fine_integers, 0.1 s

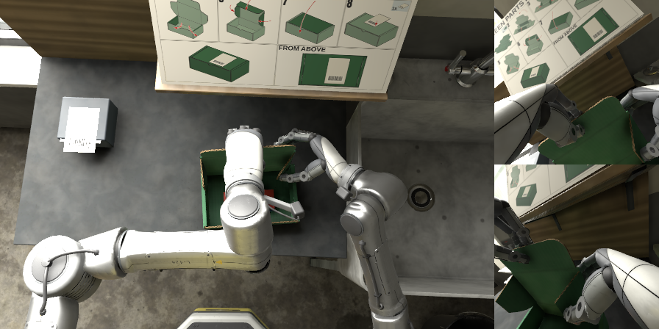R 703 -169 155, -6 82 -57, 100 8 0, 56, tips 12 13 134, 25 84 135, 6 85 135, -11 85 131. L 703 -93 251, 26 2 -97, -96 -7 -26, 0, tips 17 -42 133, 28 -54 135, 6 -56 134, -11 -56 131. Base. Camera 500 -84 1079, 20 0 -98, 1 -100 1
70257,-16893,15549,-15655,-17000,-8200,5567,1233,1266,13438,2473,8439,13516,640,8466,13525,-1102,8468,13114,70314,-9271,25150,-21501,20007,-2679,0,1717,-4167,13321,2823,-5439,13550,649,-5561,13394,-1144,-5612,13092,0,0,0

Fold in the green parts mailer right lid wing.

70465,-16489,15429,-15677,-16977,-8215,5031,1279,1310,13442,2473,7939,13516,640,7973,13505,-1184,7976,13113,70363,-9363,24520,-21503,20031,-2651,0,1217,-6467,12421,2323,-4546,13151,595,-5017,13104,-1128,-5163,12902,-15,12,0
